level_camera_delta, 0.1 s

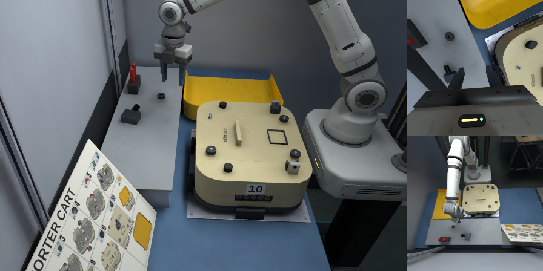R -70 542 953, 0 100 0, 94 0 -34, 51. Base. Camera 769, 4 63 78, 100 -6 0

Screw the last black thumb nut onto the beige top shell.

R490506521500459500500 B500500500
